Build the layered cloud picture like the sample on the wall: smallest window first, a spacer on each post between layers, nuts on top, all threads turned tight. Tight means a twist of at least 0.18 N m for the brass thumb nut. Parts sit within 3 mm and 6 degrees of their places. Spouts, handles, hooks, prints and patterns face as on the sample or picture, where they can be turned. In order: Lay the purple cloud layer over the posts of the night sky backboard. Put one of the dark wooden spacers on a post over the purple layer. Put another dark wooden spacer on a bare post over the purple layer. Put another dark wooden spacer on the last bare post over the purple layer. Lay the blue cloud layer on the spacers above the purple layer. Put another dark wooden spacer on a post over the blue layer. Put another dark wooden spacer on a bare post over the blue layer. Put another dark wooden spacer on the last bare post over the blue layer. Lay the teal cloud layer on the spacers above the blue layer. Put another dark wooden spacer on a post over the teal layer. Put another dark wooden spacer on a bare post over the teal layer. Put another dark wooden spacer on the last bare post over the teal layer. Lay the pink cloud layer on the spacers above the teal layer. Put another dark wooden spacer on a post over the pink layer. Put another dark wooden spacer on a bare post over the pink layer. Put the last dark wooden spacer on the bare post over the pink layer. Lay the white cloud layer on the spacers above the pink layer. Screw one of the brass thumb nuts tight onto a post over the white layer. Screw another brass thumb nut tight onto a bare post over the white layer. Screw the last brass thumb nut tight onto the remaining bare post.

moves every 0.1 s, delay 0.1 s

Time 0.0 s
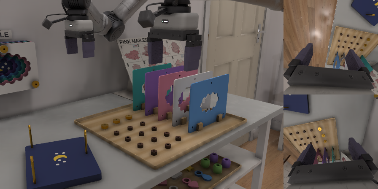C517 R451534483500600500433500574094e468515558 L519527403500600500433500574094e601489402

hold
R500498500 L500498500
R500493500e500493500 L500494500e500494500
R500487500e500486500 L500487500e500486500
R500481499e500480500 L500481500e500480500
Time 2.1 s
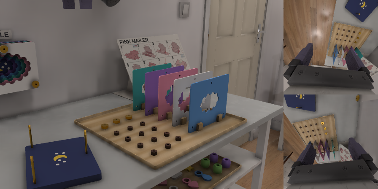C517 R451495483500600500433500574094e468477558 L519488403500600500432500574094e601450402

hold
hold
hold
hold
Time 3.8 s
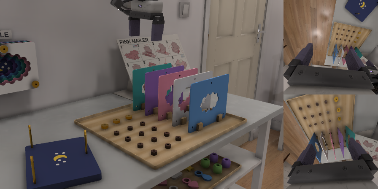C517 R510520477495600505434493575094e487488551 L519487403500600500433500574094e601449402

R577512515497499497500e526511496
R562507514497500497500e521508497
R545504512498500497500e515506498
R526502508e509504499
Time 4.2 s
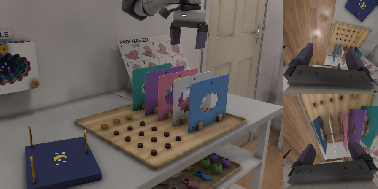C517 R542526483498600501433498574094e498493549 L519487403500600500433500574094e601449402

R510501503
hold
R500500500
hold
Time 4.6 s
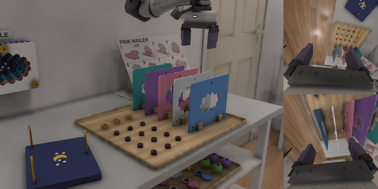C517 R549527485500600500433500574094e501494549 L519487403500600500433500574094e601449402

L501501500500500500460
L507504503500500500460
L515508507500500500460
L527515513
L537520517
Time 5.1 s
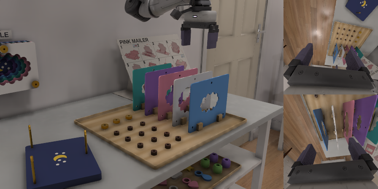C517 R549527485500600500433500574094e501494549 L522489405500600500432500574094e604450402

R500500500 L543523520500500500460
L545524521500500500463
L545524522
L545524522
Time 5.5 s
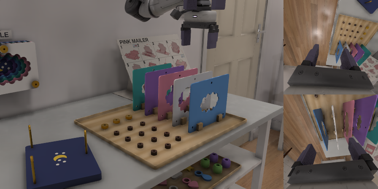C517 R549527485500600500433500574094e500494549 L541499414500600499432500574055e625453404

L545524522
L546525522
L545524521
L544524521
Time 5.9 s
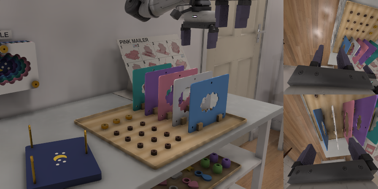C517 R549527485500600500433500574094e501494549 L558508422500600500432500574041e637452407

L544524521e532488507
L545524521
L543523520
L539521519
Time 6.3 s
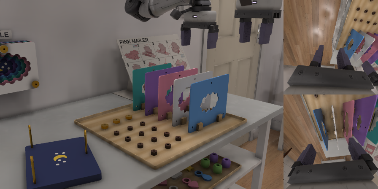C517 R549527485500600500433500574094e501494549 L576518431500600500433500574041e651448411

L531517516
L525513512
L514507507
L505503502
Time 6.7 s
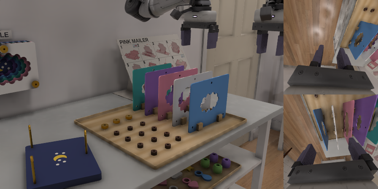C517 R549527485500600500433500574094e501494549 L590526438500600500433500574041e660444414

hold
hold
hold
L500500500 B502500497
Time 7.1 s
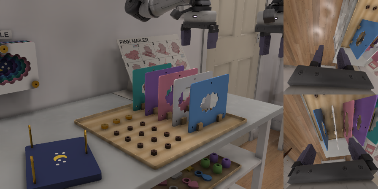C517 R549527485500600500433500574094e501494549 L591527439500600500433500574041e660444414

B505500490
B509500482
B513500474
B517501466
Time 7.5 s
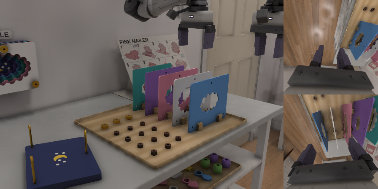C517 R546527485500600500435500576094e499494550 L586527437500600500435500576041e656444411

B521501458
B525501452
B530503446
B534505439
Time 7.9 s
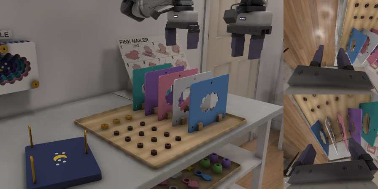C517 R532527483500600500445500584094e495494553 L567527431500600500445500584041e634444397

B537507434
B540510428
B543512424
B545515421
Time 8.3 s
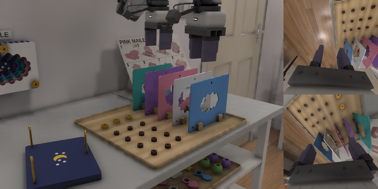C517 R510527480500600500466500594094e489494558 L531527421500600500466500594041e585444372

B546519418
B547523416
B547526414
B546529413
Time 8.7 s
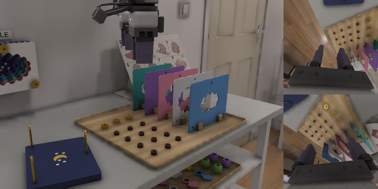C517 R486527478500600500489500599094e485494559 L493527416500600500489500599041e534444355

B544532413
B541535413
B537536416
B534537418
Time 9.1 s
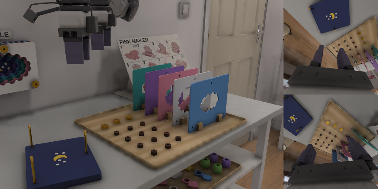C517 R468527477500600500512500599094e484494557 L460527415500600500511500599041e493444348

B531537421
B526536424
B522534429
B518532434
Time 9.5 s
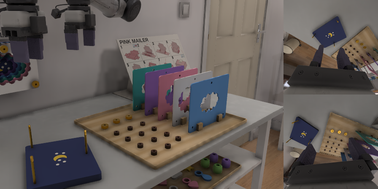C517 R452527478500600500534500594094e486494552 L431527419500600500534500594041e446444346

B515530440
B512527445
B509524451
B507520459
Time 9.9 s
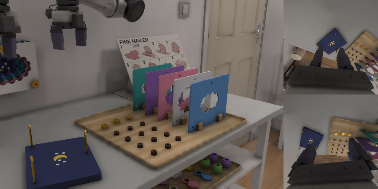C517 R443527479500600500550500587094e489494546 L412527425500600500549500587041e413444351

B505517467
B503513474
B502509481
B502504490
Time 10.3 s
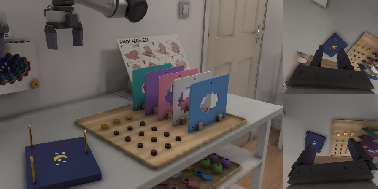C517 R440527479500600500557500582094e492494541 L404527428500600500557500582041e396444355

hold
hold
hold
hold
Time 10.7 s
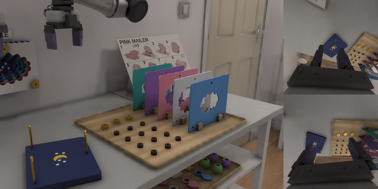C517 R440527480500600500558500581094e492494541 L403527429500600500558500581041e394444356

hold
hold
R507501503500496500460 L504506497500502500500
R517503508500492500460 L509513493500505500500
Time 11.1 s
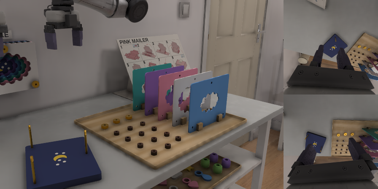C517 R440527480500600500558500582094e492494541 L403527429500600500558500581041e394444356

R530505515500486500460 L517523487500510500500
R540506520500481500500 L522530483500513500500
R547507523500477500500 L526536479500516500500
R551508524500476499460e531487540 L529539478500517500500
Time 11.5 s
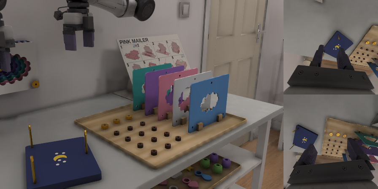C517 R456529488499600500534500594078e503492554 L412539422500600500572500569041e397448355

R552509525500475499460e531483541 L529540476500518500500
R552508526500475500465e532481539 L529540477500517500500
R552508525500475500500e533479536 L527537478500516500500
R552508525500475500500 L524533480500514500500
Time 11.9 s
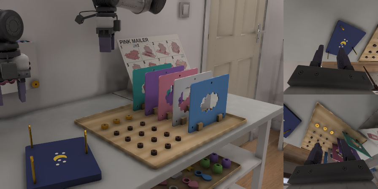C517 R475532497499600500503500600048e513487567 L423554414500600500585500552041e401453355

R551508525500475499500 L517525485500511500500
R551508525500475499500 L512517491500507500500
R551508525500475500500 L506507496500504500500
R551508524500475500500e532470523
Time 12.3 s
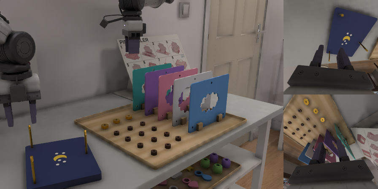C517 R499536509500600500462500593034e531473583 L430564408500600500592500539041e406459356

R549507523500476500500e529470520 L499500500
R543507521500479500500 L499500500
R533505516500484499500
R522504511500489499500
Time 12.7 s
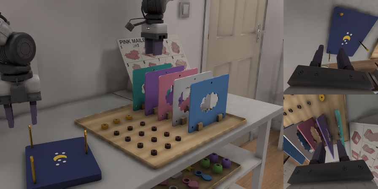C517 R515539517500600500438500578034e540464589 L430564408500600500592500539041e406459356

R510502505
R503501502
R501500500500500500500
R500500500
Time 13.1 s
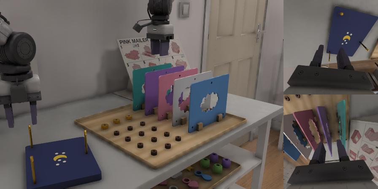C517 R519539520500600500433500574034e545460590 L430564408500600500592500539041e406459356

R501501500
R504509499
R509518499
R514526499
R515531499
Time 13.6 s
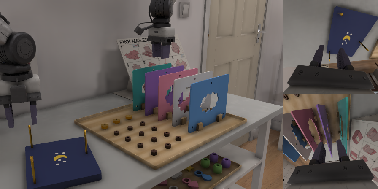C517 R522544519500600500433500574034e546462588 L430564408500600500592500539041e406459356

R511532499e496512492
R505529500500499500466
R501520501
R500511500500500500500
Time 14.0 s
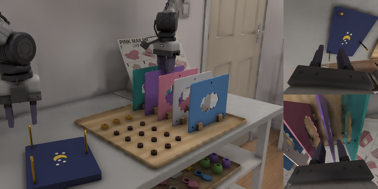C517 R526556519500600500432500573034e544466586 L430564408500600500592500539041e406459356

hold
hold
hold
hold
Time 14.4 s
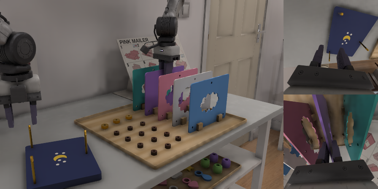C517 R526559519500600500432500574008e544468585 L430564408500600500592500539041e406459356

hold
hold
R500491501 L501500503500499499540
R499482499 L503499506501499498540
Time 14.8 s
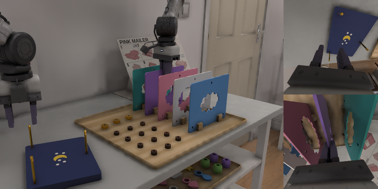C517 R526558519500600500432500574004e544468585 L430564408500600500592500539041e406459356

R492475493 L504499509501499497540
R483474485 L504499509501500497540
R470482473e475519491 L504498511502499497538
R461493465e462531481 L507497513503499496500
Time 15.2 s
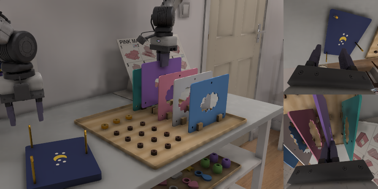C517 R519548513500600500432500574004e541469585 L432563412505600502592495540062e405460357

R455499459e457536474 L508497516503499495500
R455500459e458534470 L509497518503499494500
R456499460e458531468 L510497520503498493500
R456499460e459527466 L510496520503498493500
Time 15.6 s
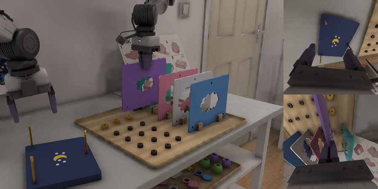C517 R503548498500600500432500573004e527480576 L435562419511599506590487541082e405462359

R457499460e461523465 L510496521503498493500
R459499463499503500500e465518465 L511497522504498493500
R467499470497510499500 L511497522504498493500
R478500478495517498500 L511496521504499493500
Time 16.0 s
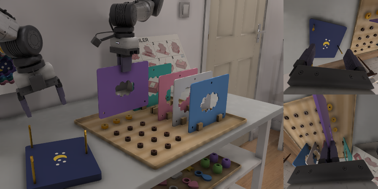C517 R484547481501600498437502577004e509491559 L439560429522597512587475543082e404466363

R491501488493523497500 L512496522503499493500
R498501495491527496500 L511496522503498493500
R502500499490528496500 L511496523504498493500
R502500499489528497500e528500504 L511496522504498493500e497508512
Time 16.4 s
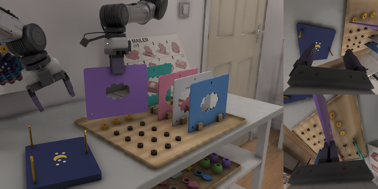C517 R482548477504599487464513593004e514493556 L443559437530594517583465543082e404468366

R502500497488527499500 L511496521504498493500
R501500498487527500500 L510496522503498494500
R501500498486527500500 L511496521503498493500
R500500498486527501500 L511497522504498493500
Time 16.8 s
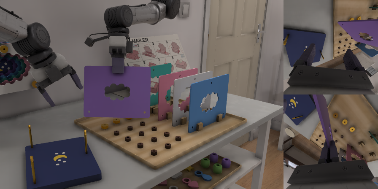C517 R483548476497595470503530595004e527493558 L448557446539589523578455544082e403472371

R499500498486526504500 L510498521504499493500
R499500498486526505500 L511499519503499494500
R499499499487526507500e537493494 L512501518503498494500
R498499499487526508500 L511503516503498494500
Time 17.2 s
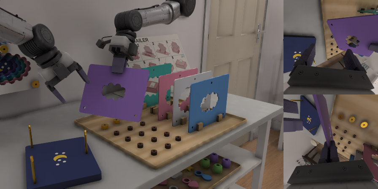C517 R482548476478587455535550579004e543491557 L453556454546584528572446543082e403476376

R498499499487525509500 L510504514503499494500
R498499500488525510500 L509504512503499495500
R498499501489523510500 L508504509502499496500
R499499500490521509500 L506505505502499497500
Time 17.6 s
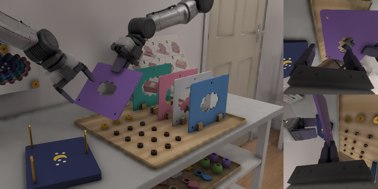C517 R481547476451574454552567552004e559488550 L456558460552579533567439542082e405479380

R499499500493516507500 L504505504
R500499500496510505500 L504505503501499498500
R499499501498505503500
hold
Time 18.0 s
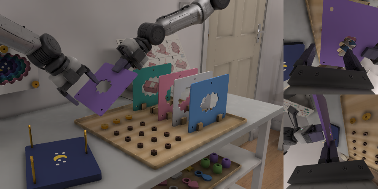C517 R481547476436564459554576535004e572486539 L459560462554576535564435541082e406481382

hold
hold
L502505502500500500496
L505509504
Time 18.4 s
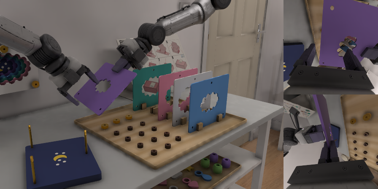C517 R481547476435564459554577534004e573485538 L459560462554576535564435541082e406481382

L508512506
L509513506
L506510505
L504505503
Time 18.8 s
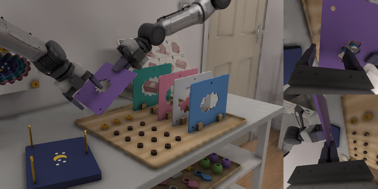C517 R481547476435564459554577534004e573485538 L462565464554576535564435541078e408484386

hold
hold
hold
L500500499499500500460
L500500500499501500460
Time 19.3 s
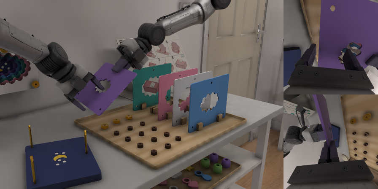C517 R481547476435564459554577534004e573485538 L462566465554576535564435541078e409485387

L500500500500500500460
L500500500500500500460
L500500499500500500460
R500500500 L500500501500500500490
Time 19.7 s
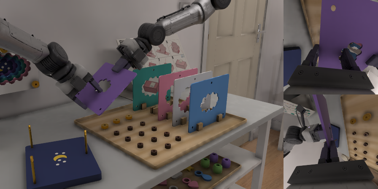C517 R481547476435564459554577534004e573485538 L462566465554577534564436542062e409485387

L500500501500500500490
L500500500500500500490
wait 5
R500500500500500500513
hold
hold
hold
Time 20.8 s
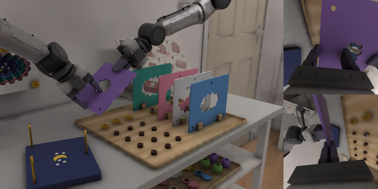C517 R481547476435564459554577534004e573485538 L462566465554577534565436541062e409485387

hold
hold
hold
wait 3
R505495503500500500513
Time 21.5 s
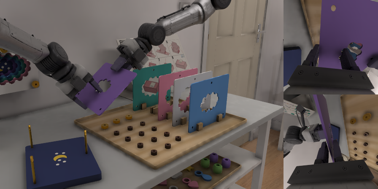C517 R481547476435564459554577534017e573485538 L462566465554577534565436541062e409485387

R511490506501499500517
R521484510502497500500 L498499495499501503500
R529482510504494499500 L494498488497502506500
R534487506508486499500 L489497475494503511500
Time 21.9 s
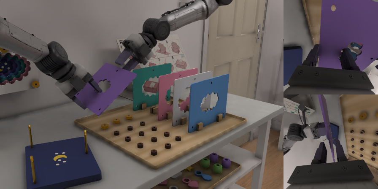C517 R489541480438566458553575539034e578479543 L461566462552580532568440542062e409484385

R536494500512479498500 L483497466492503515500
R537499498515475498500e491489534 L477497456491504516500e496483473
R539500497516473498500 L476497452491504515500e494479473
R540500498517472498500 L475499450492504514500e495478472
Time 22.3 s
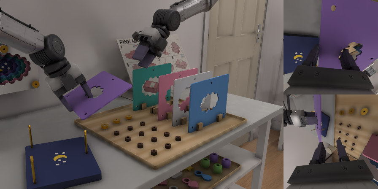C517 R504540479454576454536563569034e576474557 L453564445534592519581461544062e408478374

R541499497517472497500 L476500450493503513500e497478473
R542500497517472497500 L476502450494503513500e498478474
R540499498517472497500 L476502450494504513500e499478476
R541500499517472497500 L477505452494504513500e500481480
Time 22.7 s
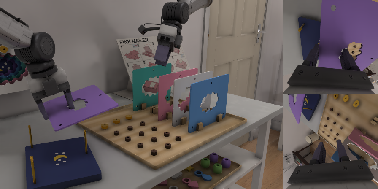C517 R522539479475588460505542591034e575471562 L443565424517598508589482542062e408469363

R540499499516472497500 L479508457494504513500
R541500500516473497500 L485512468495503510500
R542502501517473497500 L490514480496502507500
R544507501517473498500 L495514491498501504500
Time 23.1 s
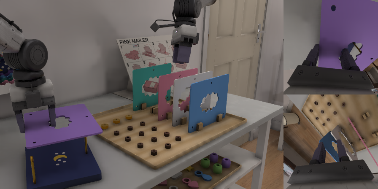C517 R536539479489596474473523594034e576471562 L437569411503600501592497539062e409465359

R544511501516473498500 L498512497
R543516502514476497500 L500507500
R539518502512480498500 L500503500500500500500
R528516502509486499500 L500500500
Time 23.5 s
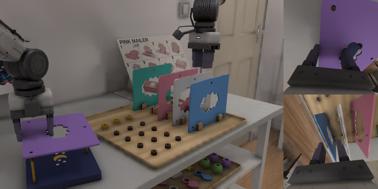C517 R555545480499600493441505581034e578472557 L436573409500600500592500539062e410467360

R519511500505492499500
R509507501503496499500
hold
R500500500
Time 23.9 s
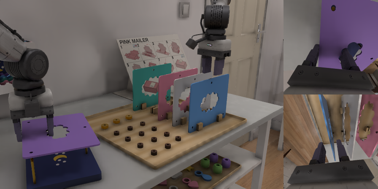C517 R561549480500600501432499574034e580473554 L436573409500600500592500539062e410467360

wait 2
L500501500
L500502500
L500504500
L500505500
